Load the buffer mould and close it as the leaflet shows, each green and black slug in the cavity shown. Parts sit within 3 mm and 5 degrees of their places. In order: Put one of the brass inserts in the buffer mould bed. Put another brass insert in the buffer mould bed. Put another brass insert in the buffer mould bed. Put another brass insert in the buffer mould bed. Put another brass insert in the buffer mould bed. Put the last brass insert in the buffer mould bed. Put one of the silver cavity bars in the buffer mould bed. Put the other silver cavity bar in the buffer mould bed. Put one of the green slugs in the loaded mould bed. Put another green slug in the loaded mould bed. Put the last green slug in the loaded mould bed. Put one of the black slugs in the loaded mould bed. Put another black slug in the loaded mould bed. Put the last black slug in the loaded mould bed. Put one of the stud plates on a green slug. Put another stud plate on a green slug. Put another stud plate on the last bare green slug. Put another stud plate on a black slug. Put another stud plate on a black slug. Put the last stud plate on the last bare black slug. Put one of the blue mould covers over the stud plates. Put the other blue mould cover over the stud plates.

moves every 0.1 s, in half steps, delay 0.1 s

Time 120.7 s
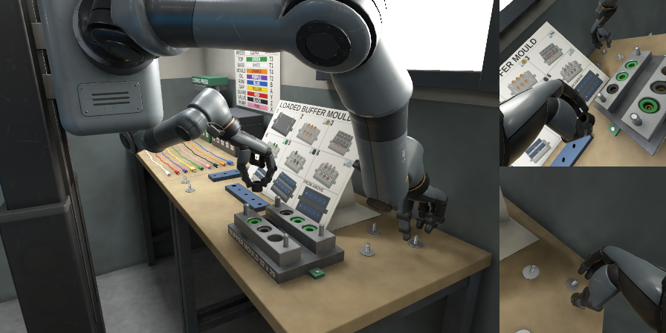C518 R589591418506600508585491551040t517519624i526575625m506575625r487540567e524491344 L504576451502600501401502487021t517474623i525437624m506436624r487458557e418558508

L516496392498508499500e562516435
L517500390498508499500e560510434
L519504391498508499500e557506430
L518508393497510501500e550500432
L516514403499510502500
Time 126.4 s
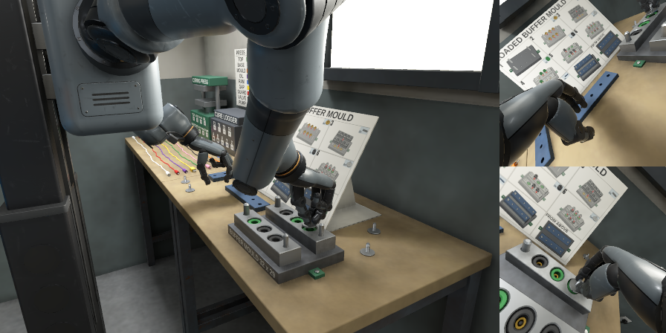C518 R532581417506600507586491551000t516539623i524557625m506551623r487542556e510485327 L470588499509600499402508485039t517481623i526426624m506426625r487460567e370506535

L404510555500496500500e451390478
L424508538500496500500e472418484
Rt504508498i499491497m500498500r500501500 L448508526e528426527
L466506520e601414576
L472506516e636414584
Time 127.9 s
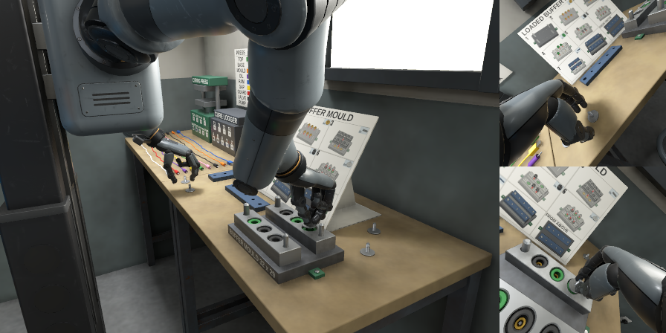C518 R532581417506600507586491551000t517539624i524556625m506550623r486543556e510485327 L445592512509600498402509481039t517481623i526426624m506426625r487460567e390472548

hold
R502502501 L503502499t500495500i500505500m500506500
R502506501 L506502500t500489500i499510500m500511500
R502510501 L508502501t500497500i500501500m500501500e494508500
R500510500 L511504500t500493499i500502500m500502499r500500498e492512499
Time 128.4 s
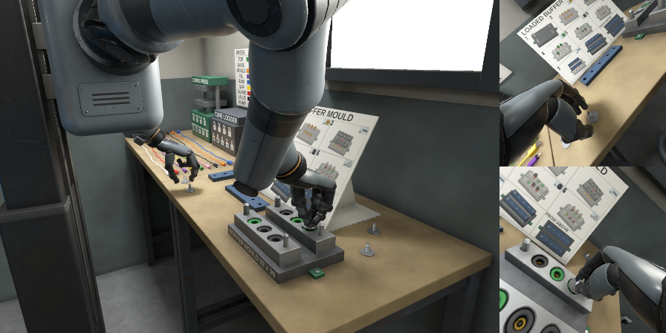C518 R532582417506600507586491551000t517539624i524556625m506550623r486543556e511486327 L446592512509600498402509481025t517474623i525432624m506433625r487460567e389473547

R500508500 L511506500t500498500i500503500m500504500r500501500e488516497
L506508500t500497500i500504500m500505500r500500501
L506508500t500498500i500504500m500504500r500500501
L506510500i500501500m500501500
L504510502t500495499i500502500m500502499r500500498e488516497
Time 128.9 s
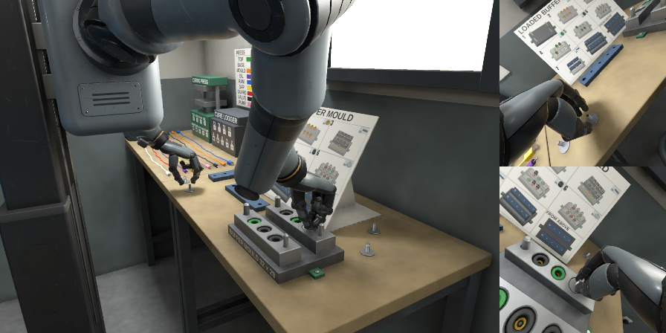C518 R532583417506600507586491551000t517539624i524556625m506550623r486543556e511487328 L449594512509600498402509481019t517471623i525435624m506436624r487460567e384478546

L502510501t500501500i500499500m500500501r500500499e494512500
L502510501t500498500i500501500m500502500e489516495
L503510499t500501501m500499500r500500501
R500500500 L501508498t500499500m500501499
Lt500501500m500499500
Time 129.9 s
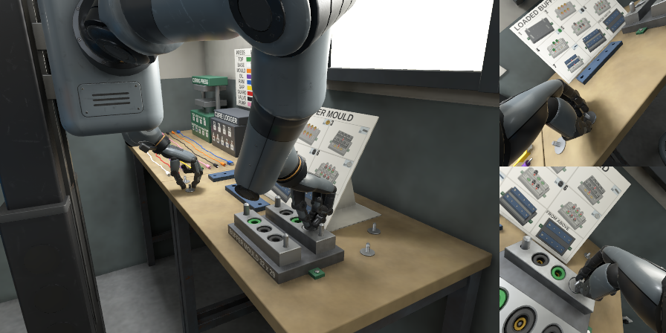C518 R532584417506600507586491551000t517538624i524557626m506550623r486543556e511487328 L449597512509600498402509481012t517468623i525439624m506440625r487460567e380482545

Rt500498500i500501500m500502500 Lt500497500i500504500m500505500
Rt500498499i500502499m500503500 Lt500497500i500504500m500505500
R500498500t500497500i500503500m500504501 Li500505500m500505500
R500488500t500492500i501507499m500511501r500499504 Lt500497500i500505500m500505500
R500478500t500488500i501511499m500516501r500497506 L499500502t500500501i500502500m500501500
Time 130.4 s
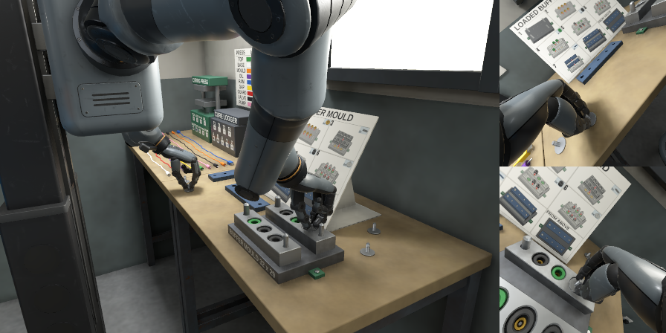C518 R532583417506600507586492551008t516534624i525561625m506555623r486543557e511486327 L449597512509600498402509481002t517464623i524444625m506447625r487460567e380482545

R507472503i501509500m500514501r500497507 Lt500497499i500501499m500501499
R520474510r500499505e505478504 L500498500t501493497i500503498m500502498r500500497
R544488518t500498500i500502500r500500504 L503490499t501490496i500504498m500503498
R566504529r500500503 L507480499500502500500r500500497e533472514
R581518535 L524476490500506500500t502493498i499506498m500502499r500500497e539476516
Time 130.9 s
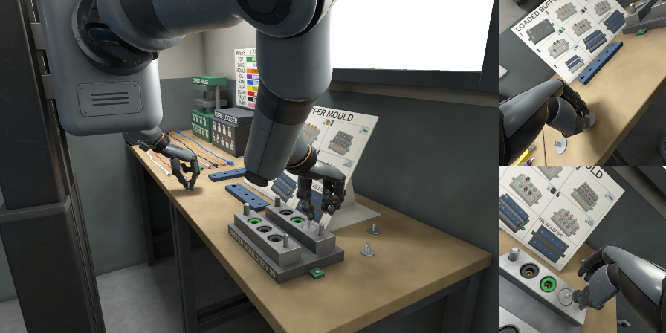C518 R541579421506600507586492551029t516524624i526570625m506569624r487540566e514484330 L449595512509600498402509482000t516461622i524443625m506450623r487460564e384479546

R590526539 L546476482500512500500r500500497e517498507
R590532539 L570484473500518500500r500500497
R588532539 L588488465500522500500r500500497
R579530535 L595488453499522497500
R567524532503500499500e527520546 L593484443499520497500r500499497
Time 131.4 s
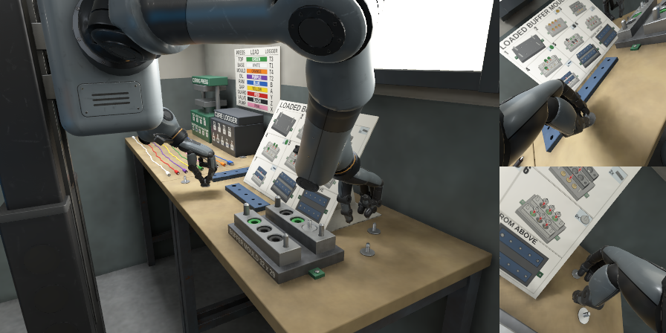C518 R564587431505600507585492551029t516524624i526570624m506569624r487540566e524490343 L468591504509600496400509497000t516462622i524444625m506451622r487460559e384491547

R547522522 L590478435501516498500
R526518511 L583472430502512501500
R510510502 L576468425500510500500i499507498r500499499
R500502500 L573466424501508498500
L568464424501506498500
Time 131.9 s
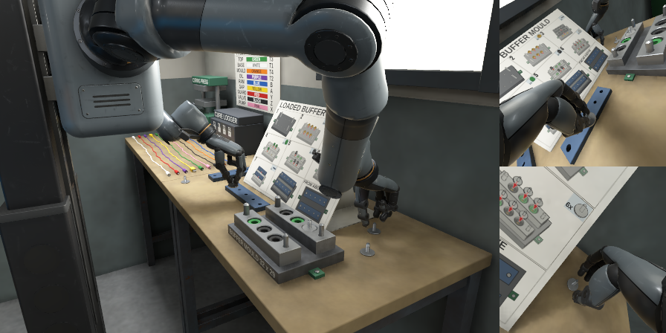C518 R571591434506600508585491551029t516524624i526570624m506569624r487540566e526493348 L490584485509600496401509508000t516462622i524444625m506451622r487458557e398515548

L566462424500504500500e586578481
L565462421500504500500e593574474
L560464417500504500500e599572465
L552468411500504500500e599566454
L545468408e596558447
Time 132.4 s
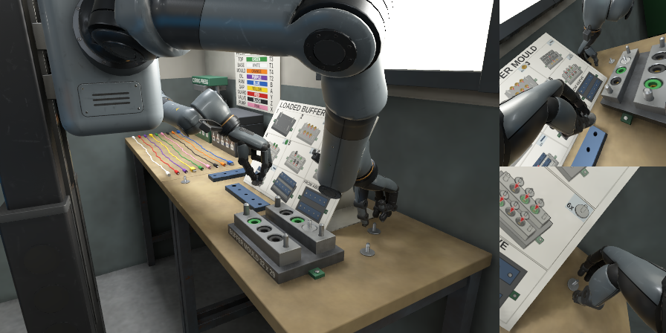C518 R571591434506600508585491551029t516524624i526570624m506569624r487540566e526492348 L506575463508600496401508513000t516462622i524444625m506451622r487458557e423535540

L529476404498502499500e584552439
L508488402498504499500e570546436
L481500404
L461514412500502500500
L454530427500502500500
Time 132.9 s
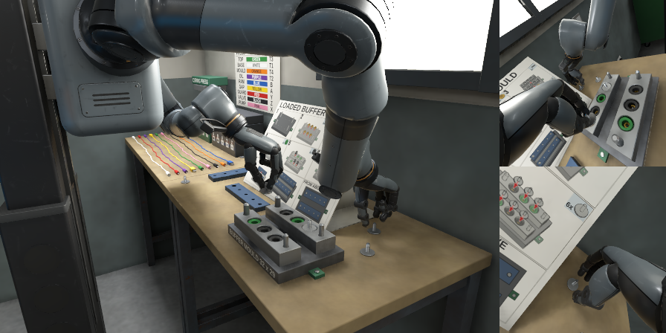C518 R571591434506600508585491551029t516524624i526570624m506569624r487540566e526492348 L506574438508600495402509515000t516462622i524444625m506451622r487458557e439548523

L461542443
L476540464
L489532485
L497518497
hold
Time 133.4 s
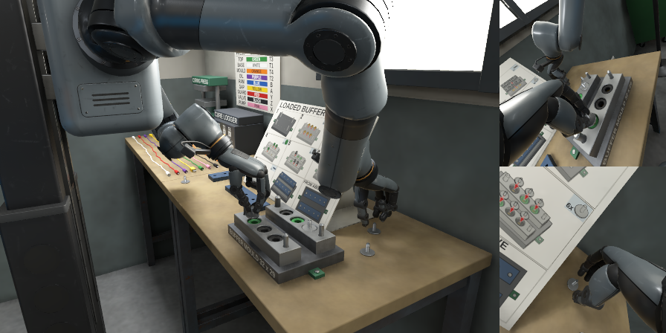C518 R571591434506600508585491551029t516524624i526570624m506569624r487540566e526492348 L500582429508600495402509516000t516462622i524444625m506451622r487458557e436552517

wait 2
R502500501t500506500i500496500m500496500 L502500501
R506502502 L504504502498500499500
R509504504i500496500m500495500 L504506502e501494507
R507506503t501501500i500499500m500499500 L502508501
R505506504t501505499i500498500m500498500r500500499 L500508500
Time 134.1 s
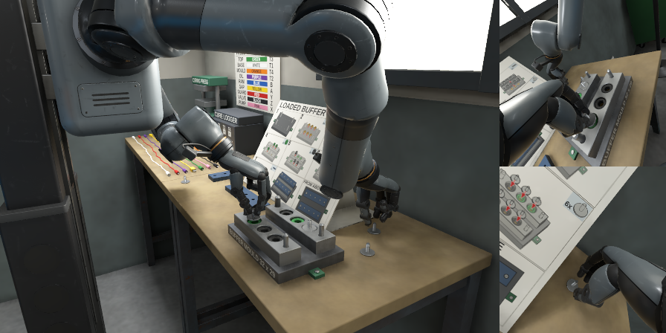C518 R572591435506600508585491551020t516529624i525566624m506564624r487540566e527493349 L501583430509599494402509516000t516462622i524444625m506451622r487458557e437551518

R505508504t500501500i500500501m500499500r500500501 L500508500
R506508502t500504499i500498499m500498499r500500499 L500506500
R504510502t500498500i500499500m500500501r500500501
R504510502m500500501
R502510501
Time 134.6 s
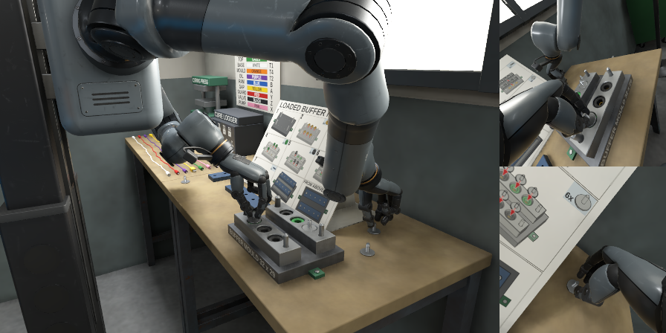C518 R574594435506600508585491551016t517531623i525564624m506563625r487540566e527495351 L501585430509599494402509516000t516462622i524444625m506451622r487458557e436551518

R500510500
R500510500
R500508500
Lt503494499i499508497r500499500
hold
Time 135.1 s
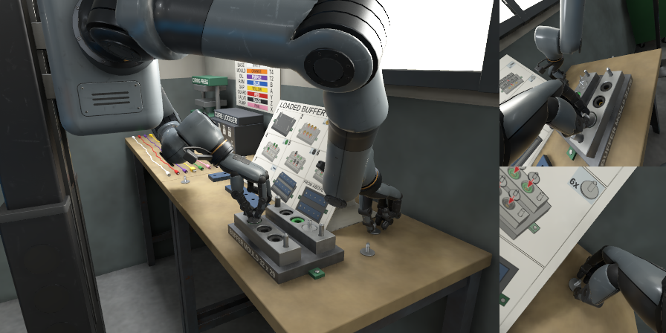C518 R574596435506600508585491551018t517530623i525564625m506563625r487540567e527497351 L501585430509599494402509516000t516462622i524444625m506451622r487458557e436551518

hold
Lt502492498m500501500
Rt500504501i500495500m500494500 Lt501496499i500504499
R499500502 L500502500t500500499i500500501m500499500
R499502502t500504500i499494500m500494499 Lt500501500i500499500
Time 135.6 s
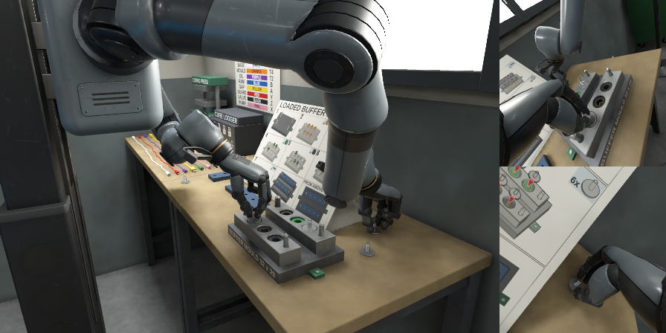C518 R574596435506600508585491551014t517531624i525562625m506561625r487540567e527497351 L501585430509599494402509516000t517463623i524444625m506452622r486457557e436551518

Rt500506500i499494500m500493500 Lt500502500i500499499m500497500
Rt500506500i499494500m500494500 Lt500502500i500497499m500497500
Ri499494500m500495500 Lt500503500m500496500
Rt500502499i500498499m500499499 L498492499t500508500i501492500m500488501r500502504
Rt501506497i500496498m500498498r500500498 L500480500t500511500i501489500m500484502r500502506
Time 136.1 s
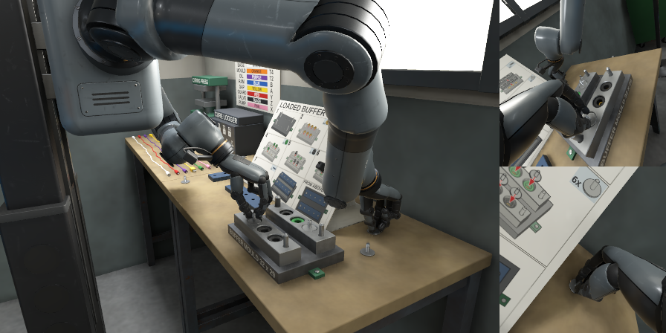C518 R574596436506600508585491551001t517536624i524556626m506552625r487540567e527497351 L501585430509599494402509516006t517466623i525441625m506447622r486457557e436551518

Rt501510496i500495497m500497498r500500497 L497468507t500508500i501491500m500486502r500502507
Rt501507498m500498499 L492460518501498498500r500501505
R498492499r500500497 L484466543501492498500t500502500r500501504
R498482499i499494498r500500497 L474480569500488500500m500499500e457478552
R490468498t502506498r500500497 L467496590500486500500m500499500r500500502e438464567
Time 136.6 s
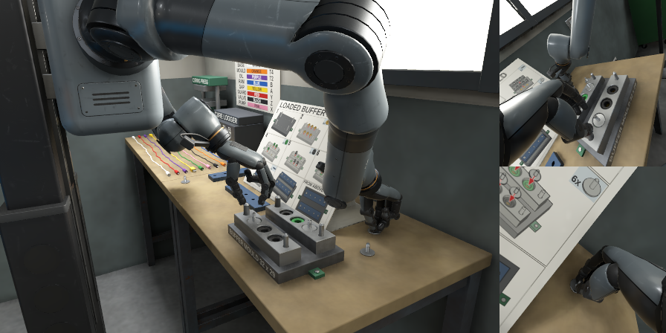C518 R574596435506600508585491551000t516538623i524556625m506550623r487540563e527496351 L499577436509599495401510512028t517476623i526431625m506431624r487460565e432548524

R476456495500498500500t502507498m500499499r500500497 L463510599500484500500e421452571
R452456485500496500500r500500497 L462518603500484500500e413440568
R426464476500492500500i499493498 L461524601502484501500e411432563
R414474473500490500500t503507498m500499500r500501498 L462526592502486501500e412432546
R416482478499492502500t503508498m500498500r500501498 L466524583500488500500e389452512
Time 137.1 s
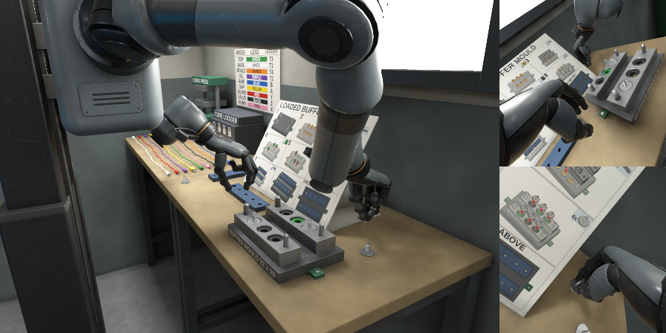C518 R561586432506599508583491555000t516538623i524556625m506550623r487540559e522488341 L489580463510599496400510498029t517476623i526431625m506431624r487460567e409532541

R419486482499492502500t503509497i499492497 L466524581500488500500e379464489
R413484486500490500500m500498499r500501499 L460526585502486501500e401444498
R405482489500488500500 L455530592502486501500
R410484493499490502500 L449534592502488501500
R422488494499490502500r500501499e484496487 L444536589502488501500
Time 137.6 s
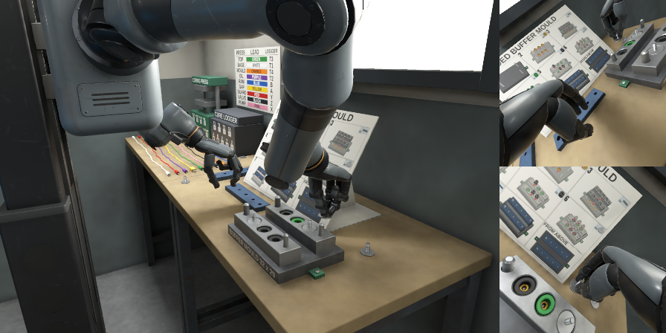C518 R537581428505600509578491562000t516538623i524556625m506548623r487542557e516487333 L478587486510599497401509486029t517476623i526430625m506430624r487460567e385513543

R445498497 L436530586500484500500e470400514
R467506497500496500500 L429522583500480500500e483402510
R486508498 L424514579502474501500e494404510
L422504578502468501500
R500502500499500502500 L423496576499462502500
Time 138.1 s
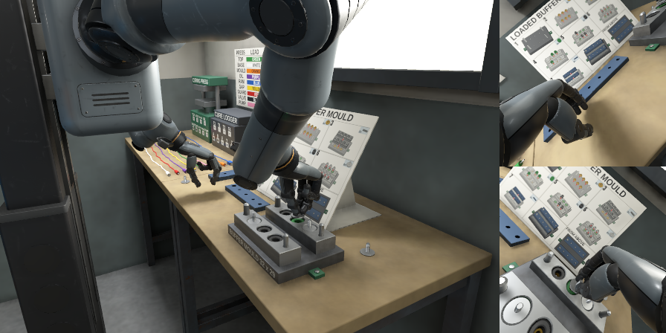C518 R527581427505600509575491565000t516538623i524556625m506548623r486543556e515488331 L460593508510600500406509468029t517476623i526430625m506430624r487460567e382487546

L422492574497458501500
L426492569500460500500
L435494562500464500500
L453500546500472500500
L471504529502482501500
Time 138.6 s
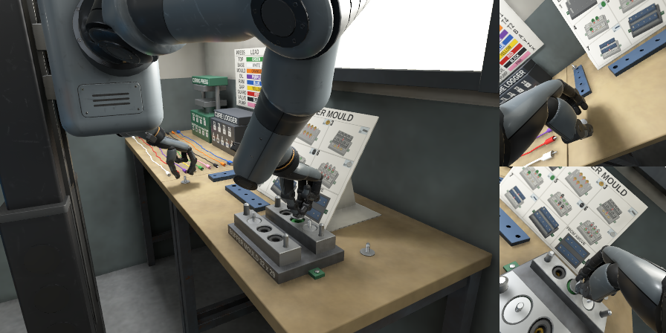C518 R527581427504600508575492565000t516538623i524556625m506548623r486543556e515487332 L441591526510600502421509439029t517476623i526430625m506430624r487460567e395469548

L484504513
L494502504
hold
hold
Lt500498500i500502500m500502500
R500502500 L503502503t500496500i500505500m500505500
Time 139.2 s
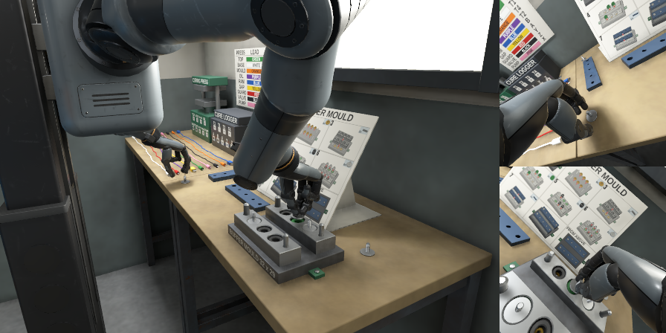C518 R527581427504600508575492565000t516538623i524556625m506548623r486543556e515487332 L438592529509600503425509435029t517476623i526431625m506431624r487460567e395470548

R501504503 L506502507t500496500
R501508503 L506502507t500496500i500504500m500504500
R499510502 L508502506t501500500i500501500m500501500
R500508500 L508504506t500496499i500503499m500502499r500500499
R500508500 L506504507t500498500i500501500m500501500r500499500
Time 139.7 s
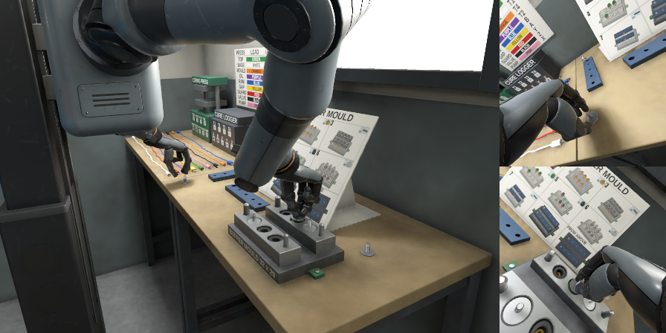C518 R527583428504600508575492565000t516538623i524556625m506548623r486543556e516489332 L440592530509600503424509435020t517472623i525436625m506436624r487460567e394470548

L504506506t500498500i500502500m500501500r500500499
L505508504t500495499i500503499m500503499r500500498
L505508504t500501500i500499500m500500501r500500501
L503508503t500501501m500499501r500500501
L501508503
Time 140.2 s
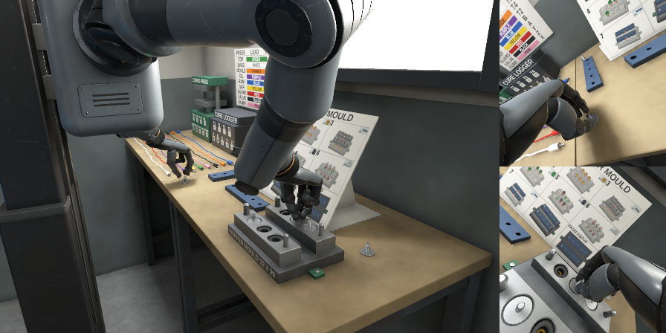C518 R527584428504600508575492565000t516538623i524556625m506548623r486543556e516489333 L441594532509600503425509435014t517468623i525438624m506438624r487460566e391473548

L501510503
Rt504509498i499491497 L502510501
L500508500
L500506500
hold
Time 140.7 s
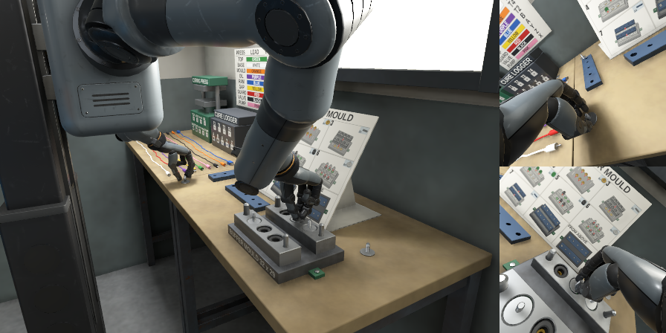C518 R527584428504600508575492565000t517538624i524556625m506548623r486543556e516489333 L441597532509600503425509435017t517470624i525436624m506437625r487460567e388476548

hold
hold
hold
Le507500503
hold
Le513498505
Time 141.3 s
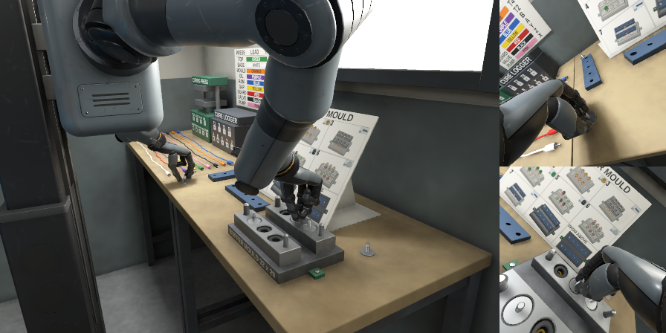C518 R527583428504600508575492565000t517538624i524556625m506548623r486543556e516489333 L441597532509600503425509435017t517470624i525436624m506437625r487460567e389476548

L499500497
Le511498505
hold
L502500501
Le511500505
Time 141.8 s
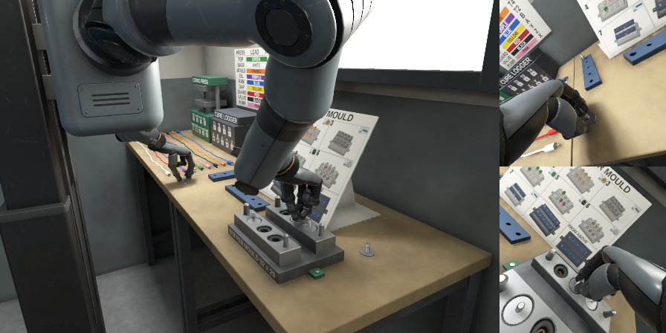C518 R527584428504600508575492565000t517538624i524556625m506548623r486543556e516489333 L441597532509600503425509435017t517470624i525436624m506437625r487460567e391476549

hold
hold
hold
Le507498503
hold
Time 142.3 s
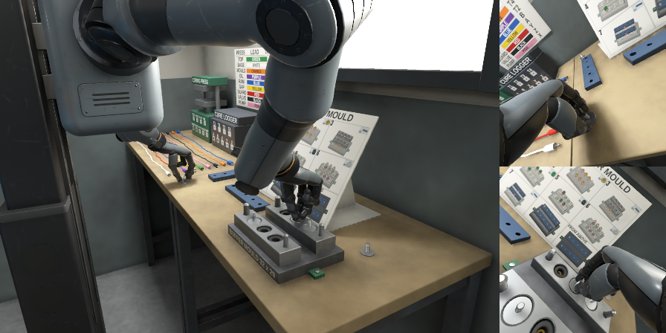C518 R527584428504600508575492565000t517538624i524556625m506548623r486543556e516489333 L441597532509600503425509435017t517470624i525436624m506437625r487460567e393475550

hold
Le507498503
hold
Rt501505499i500495499 L503500499t500494500i500504500m500506500
R500502500t499500500i500499500m500499500
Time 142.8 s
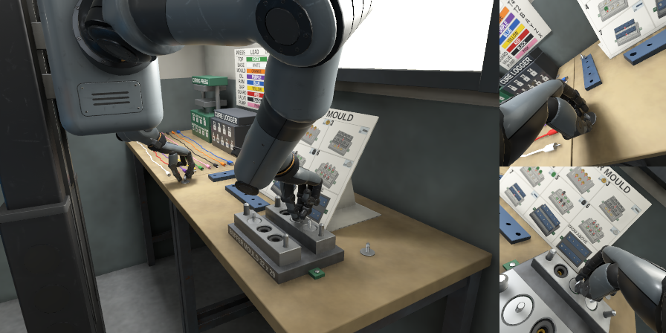C518 R527584428504600508575492565000t517538624i524556625m506548623r486543556e516489333 L441597532509599504425509435017t517470624i525436624m506437625r487460567e394475550

Rt500499500i500501500m500501500 L499502497t500494500i500504500m500506500
Rt501498500i500502500m500502500 Lt500494499i500505500m500506499
Rt501498500i500502500m500503500 Lt500495500m500506500
Rt501497499i500503499m500504500 Lt500495500i500505500m500505500
R501494498t500493499i501507499m500512501r500499504 Lt500499499i500501499m500500499
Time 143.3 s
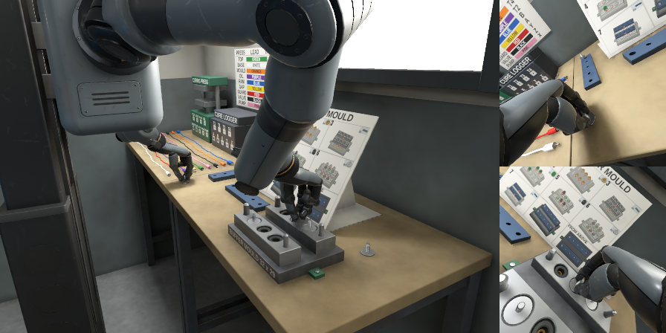C518 R527584428504600508575492565003t517535624i524558626m506550623r486543556e516489333 L441597532509600504425509435001t517462624i524442625m506447625r487460567e394476550

R500484500t500488500i501512500m500516502r500499505 Lt501495497i500503498m500500498r500500499
R503472499t499490500i501510500m500515502r500500506 Lt501491496i500504498m500502498r500500497
R510462496500502500500m500509501r500499506 Li500505499
R529466488500504500500r500499505 L500494500r500500497
R554480479500506500500m500502500 L500484500500502500500t502494498i499506498r500500497
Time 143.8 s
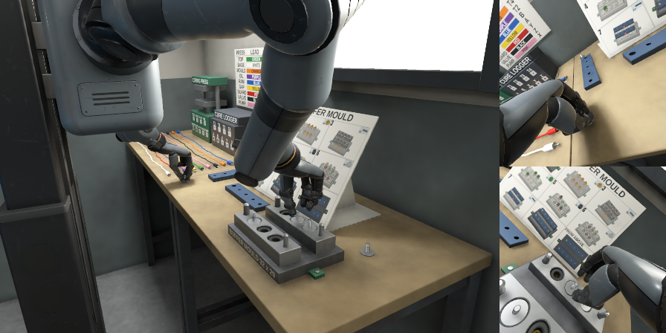C518 R529577427504600508576492564029t517524623i526570625m506568625r487541564e513484330 L441597532509600503425509435000t516459622i524442625m506449623r487460564e394475550

R572496471500510500500r500499502e493476497 L512478492500508500500t502493498
R586510464500514500500 L531478478500516500500r500500497
R588524461500514500500 L552482463500528500500r500500497
R583534456500514500500 L568490450500538500500
R571542458501512498500t500501500 L582496439500544500500i499506498m500502499r500499497e524530514
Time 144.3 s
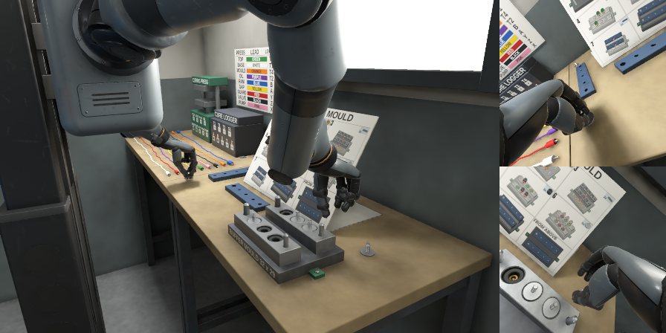C518 R549579418505600508582492556030t517523623i526570625m506570625r487540567e512482329 L449592526509600502415509447000t516459623i524442625m506449623r487459559e395474550

R556548465501508498500i500499500 L585500436500546500500
R538546477500506500500 L588498435500546500500
R518536488 L582494432500544500500t503493498r500499499
R503522497 L581484430499540497500
L576476425499534497500
